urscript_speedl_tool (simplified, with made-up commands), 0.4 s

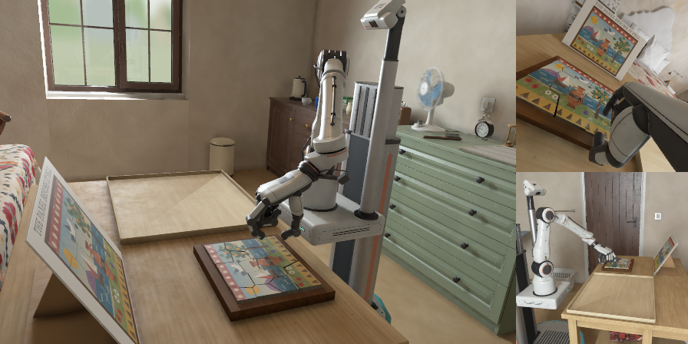R 70 489 987, -10 99 -8, -94 -12 -32, 26, tips 24 33 155, 23 100 157, 9 61 97, -14 60 84, -32 58 76. Base. Camera 529, 2 30 96, 100 -7 0

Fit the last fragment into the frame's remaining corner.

speedl(in_tool([0.000, 0.002, -0.016, 0.00, 0.00, 0.00]), a=5)
rq_move(206)
set_thumb([0.000, 0.000, 0.000])
set_index([0.000, 0.000, 0.000])
set_middle([0.000, 0.003, 0.012])
set_ring([0.000, -0.005, 0.021])
set_little([0.001, -0.002, 0.014])
set_base([0.000, 0.000, 0.000])
